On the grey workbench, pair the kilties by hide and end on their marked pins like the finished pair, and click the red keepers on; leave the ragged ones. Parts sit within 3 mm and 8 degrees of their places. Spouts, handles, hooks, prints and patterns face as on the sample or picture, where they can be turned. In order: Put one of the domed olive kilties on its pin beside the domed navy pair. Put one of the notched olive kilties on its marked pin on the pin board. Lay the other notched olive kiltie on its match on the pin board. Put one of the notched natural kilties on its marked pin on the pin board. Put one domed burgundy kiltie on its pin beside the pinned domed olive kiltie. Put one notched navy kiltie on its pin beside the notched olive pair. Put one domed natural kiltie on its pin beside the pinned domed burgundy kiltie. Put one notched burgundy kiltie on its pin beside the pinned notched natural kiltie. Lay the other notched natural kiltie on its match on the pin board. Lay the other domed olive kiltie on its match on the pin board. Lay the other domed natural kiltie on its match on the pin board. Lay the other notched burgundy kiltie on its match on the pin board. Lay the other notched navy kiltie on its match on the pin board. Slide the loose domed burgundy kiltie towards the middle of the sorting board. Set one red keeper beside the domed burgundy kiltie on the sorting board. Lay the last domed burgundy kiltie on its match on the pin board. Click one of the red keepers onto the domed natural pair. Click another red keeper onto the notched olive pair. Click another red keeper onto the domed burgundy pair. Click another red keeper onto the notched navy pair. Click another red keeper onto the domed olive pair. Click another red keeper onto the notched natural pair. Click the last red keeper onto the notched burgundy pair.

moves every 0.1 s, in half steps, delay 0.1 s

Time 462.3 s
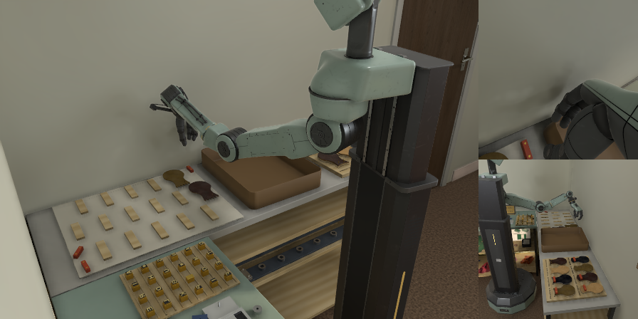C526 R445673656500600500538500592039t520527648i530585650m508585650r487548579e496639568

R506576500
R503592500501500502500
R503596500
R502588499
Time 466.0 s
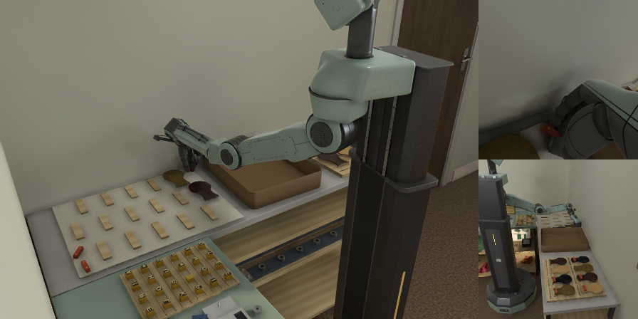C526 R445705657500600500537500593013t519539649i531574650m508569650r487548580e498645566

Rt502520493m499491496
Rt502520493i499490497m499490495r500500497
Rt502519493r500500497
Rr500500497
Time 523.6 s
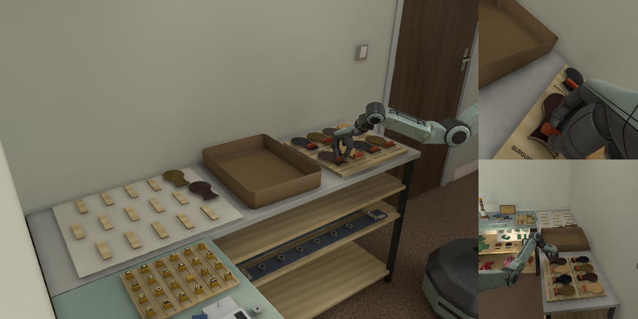C526 R611697658499600500442500582008t519543648i530571649m507570649r487552567e715663639

R500514500
R500512500
R500506500
hold
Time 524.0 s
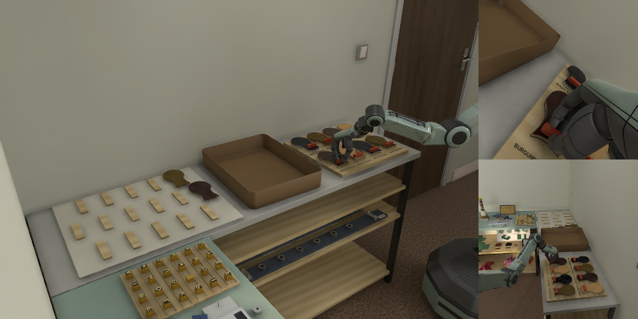C526 R611699658500600500442500581008t519543648i530570649m507570649r487552567e716663639

hold
R500506500
R500508500
R500512500
R500514500
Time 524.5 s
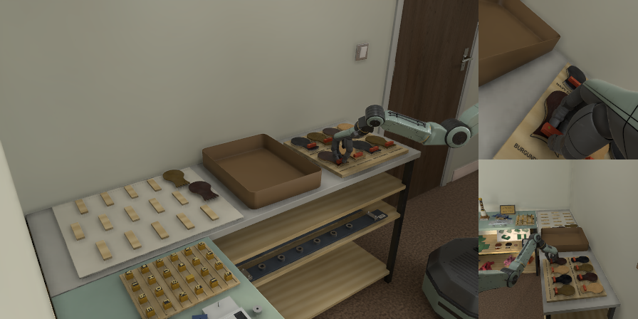C526 R611699658499600500442500581008t519543648i530570649m507570649r487552567e716663639

hold
hold
R500506500
R500498500
R500496500
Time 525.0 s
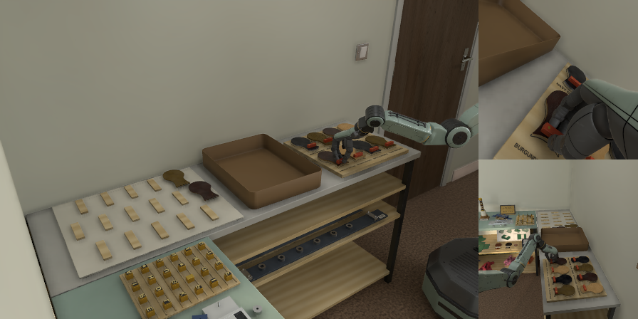C526 R611700658499600500442500581008t519542648i530570649m507569649r487552567e716664639

R500496500
hold
R500496500
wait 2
Rt501510497i499496499m500495498
Rt500501500i500499500m500499500
Rt500499500i500501500m500501500
hold
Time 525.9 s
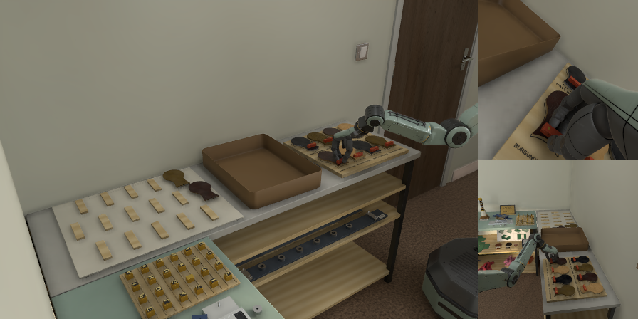C526 R611699658500600500442500581011t519541649i530571649m507570650r487552567e716663639

Rt500500499i500501499m500501499
Rt500500499i500501500
Rt500499500i500501500m500501500
hold
R501498502t500496500i500504500m500504500r500500501
R500494500t500494500i500506500m500507500r500498505
R500486500i500505501m500506501r500499506
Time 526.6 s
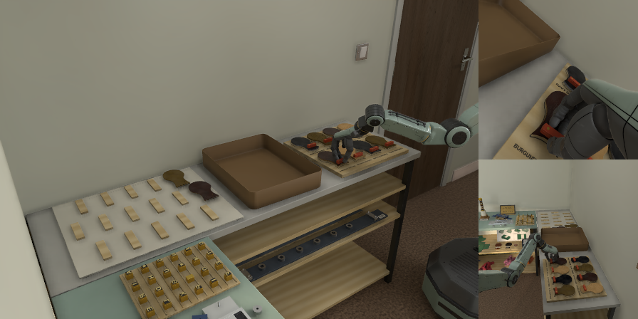C526 R611699659500600500442500581016t519538648i530574649m507573649r487552568e716663639

R500476500i500503501m501504501r500499506
R502462499t501497501i500503501m501503501r500499506
R502444499t501494500i500506500m500506500r500498505
R506432489503500500500t501491500i500509500m500509500r500498504
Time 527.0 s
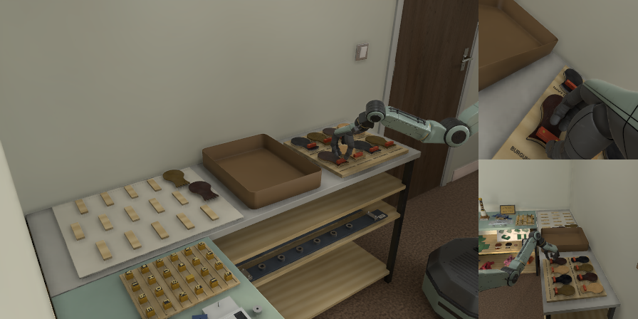C526 R611693658500600500442500581028t519533648i530579650m508580650r487550575e715662639

R519430470507500502500t500489500i500511500m500511500
R532442448510500505500t500489500i500511500m500511500
R542460432511500506500
R547476425510500505500
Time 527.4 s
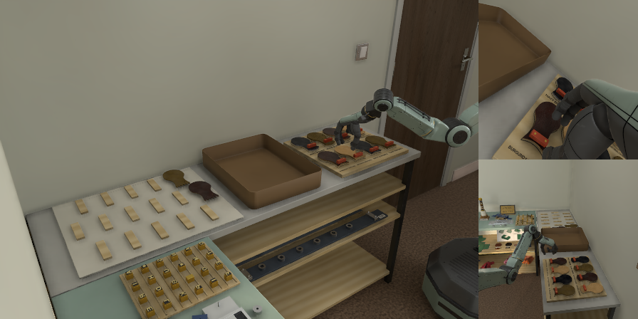C526 R615679653497600504442495581052t519521649i530592650m508592650r487548579e715662634

R547486423510500505500
R547492423510500505500
R548496424510500505500
R543500434507500505500
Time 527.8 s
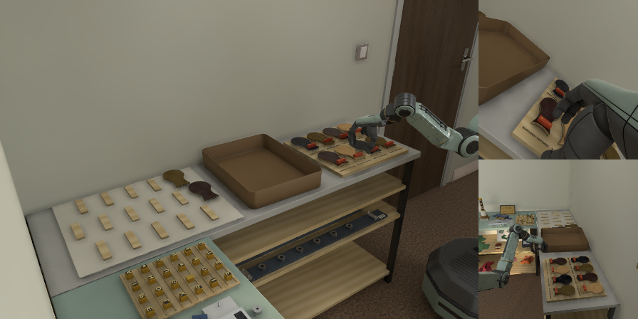C526 R625674636491599512442485581059t519517648i531595650m508596650r487548579e722668624

R532502448505500503500
R518502469
R507500486502500499500
hold
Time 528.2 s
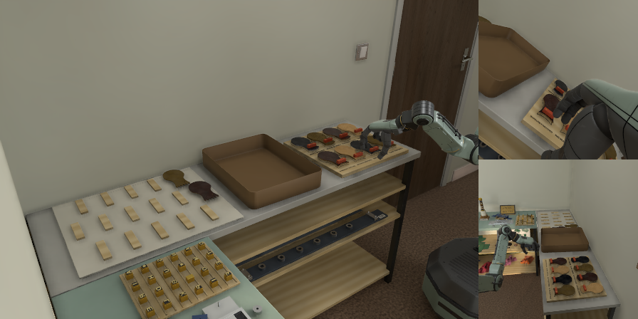C526 R633674625488598516443480580060t519517648i531595650m508596650r487548579e728672618

hold
hold
hold
hold
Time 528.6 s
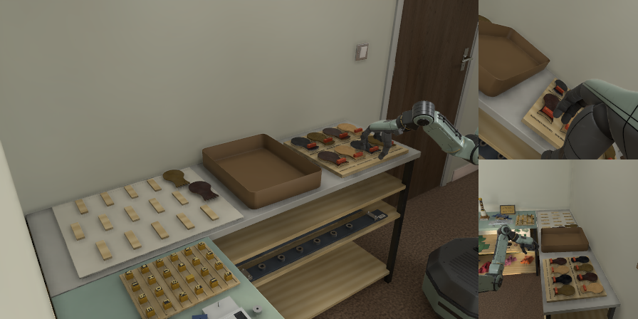C526 R633674625488598516443480580060t519517648i531595650m508596650r487548579e728672618

hold
hold
hold
hold
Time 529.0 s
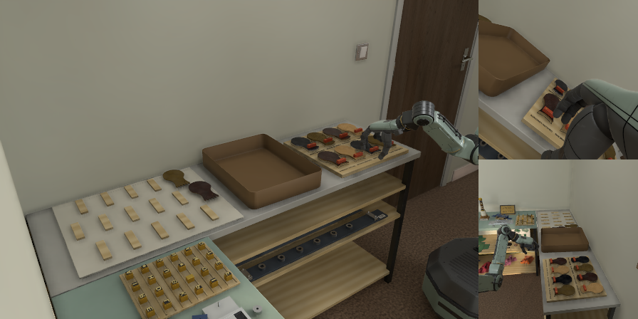C526 R633674625489598516443480580060t519517648i531595650m508596650r487548579e728672618

done
